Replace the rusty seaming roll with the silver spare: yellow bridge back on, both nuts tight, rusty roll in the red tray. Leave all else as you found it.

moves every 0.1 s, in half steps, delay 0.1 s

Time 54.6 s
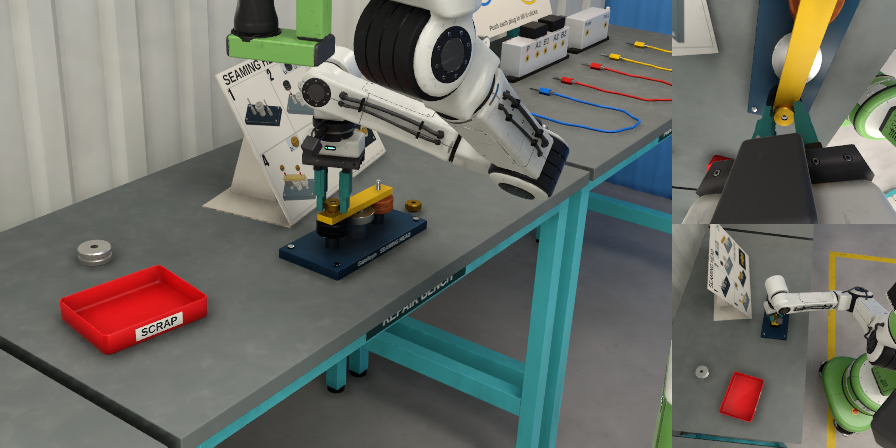C526 R508675636500600500599500487029e579633591

R500498500500386500500
R500498500500386500500
R500498500500388500500e512466516
R500498500500390500500e502496502
R500498500500390500500e497510495
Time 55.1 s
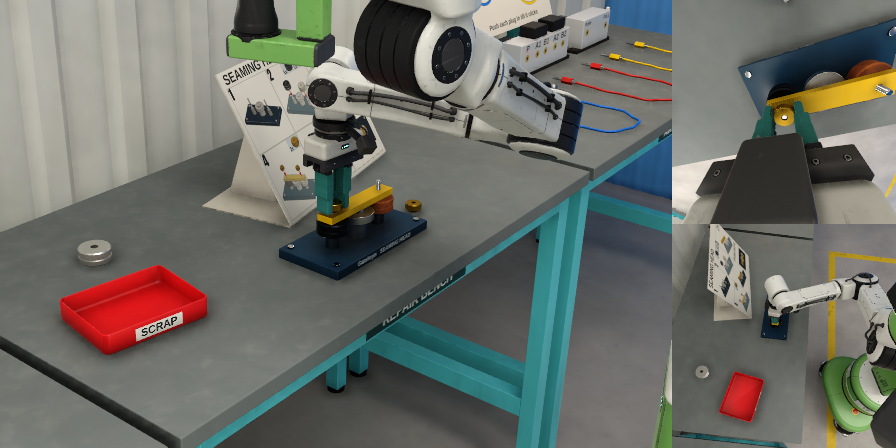C526 R508675636500600500562500579029e584621596

R500498500500390500500e500498500
R500498500500390500500e500498500
R500498500500388500500e500498502
R500498500500390500500e500500500
R500498500500390500500e498506498
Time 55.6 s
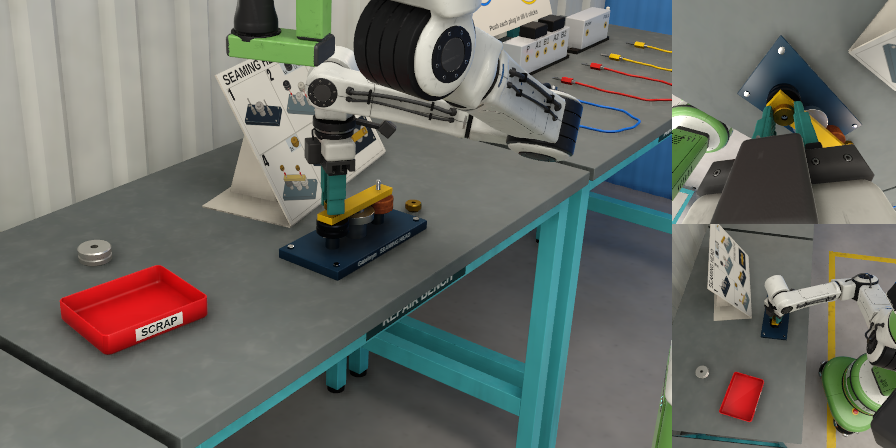C526 R508675636500600500465500594029e584622596

R500498500500390500500e502496502
R500498500500390500500e500498502
R500498502500390500500e498502500
R500498502500390500500e500500500
R500496502500388500500e498502500
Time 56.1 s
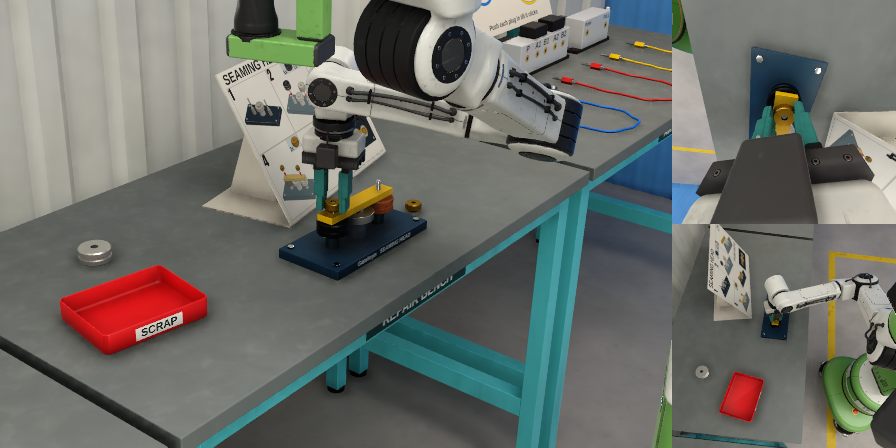C526 R508675636500600500401500511029e584622596

R500496502500388500500e502494502
R500496500500390500500e502496502
R500496500500390500500
R500496500500412502500e509478509
R500496500500452502500e502496500
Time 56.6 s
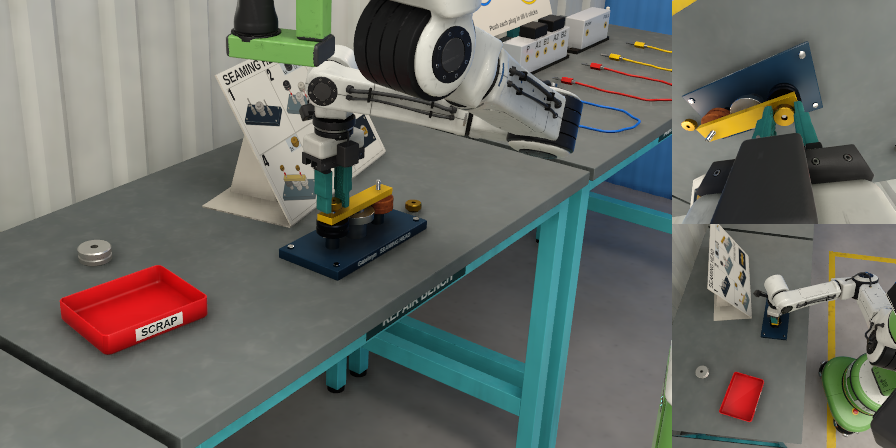C526 R508674636501600500437500422029e585618598

R498498500500484500500
hold
hold
R500488500502512500500e496522489
R498476500502526500500e492526489
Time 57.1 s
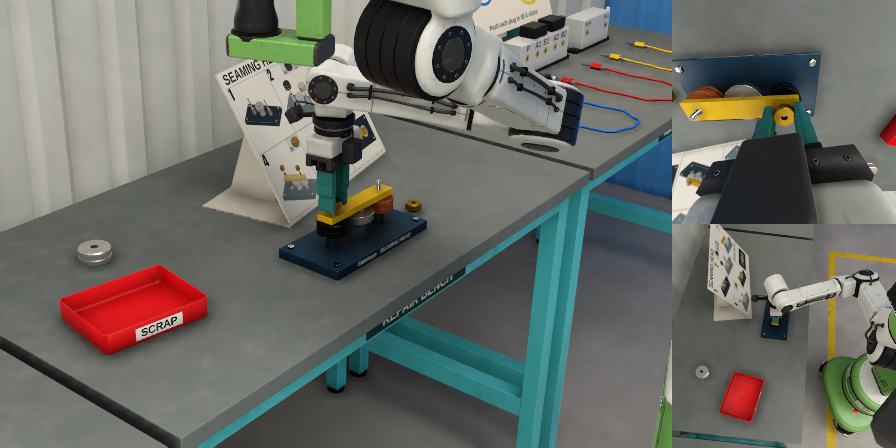C526 R508674636500600500448500415029e584621597

R494464497500542502500e488518496
R485460492500558502500e483514503
R465474478500574500500e465530504
R447494467500586498500e447548504
R439516464498590500500e443550499
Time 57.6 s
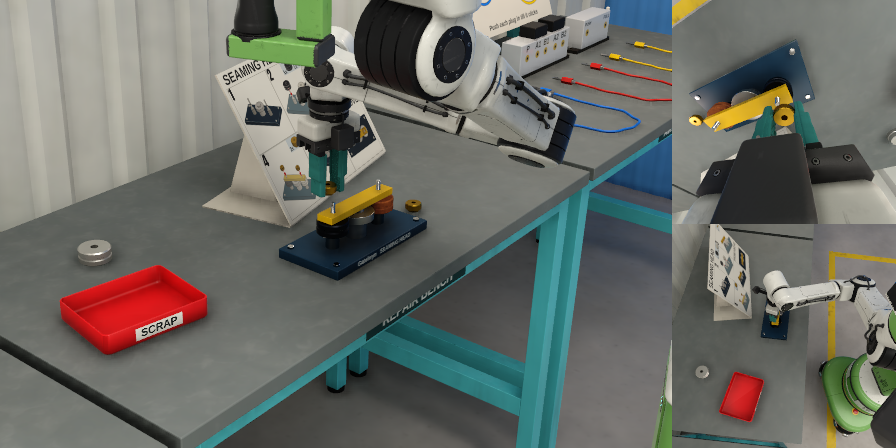C526 R503666633500600500413500451029e577628597

R439534464500590500500e455534503
R441548464500594500500e463524504
R445556465500596500500e465526500
R452560470500594500500e470522497
R461564476500586500500e470530485
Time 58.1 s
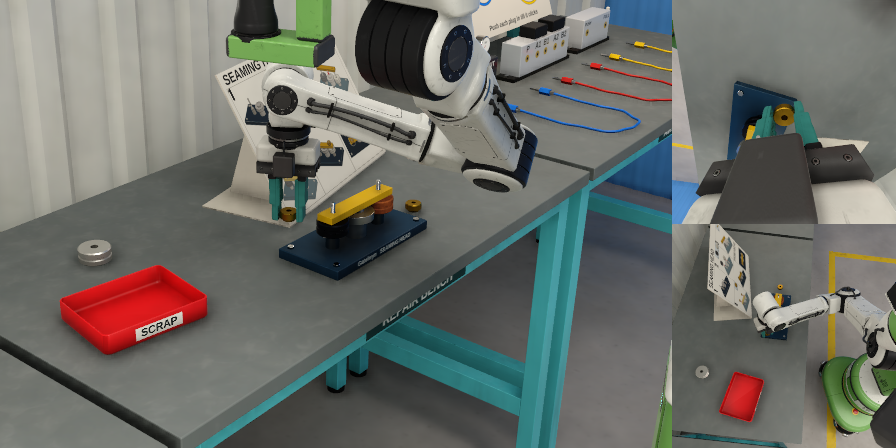C526 R489676624500600500403500526029e568635597

R472564483500554500500e477532478
R482562489500520502500e485526481
R491550494
R498536498500500500500
R500522500
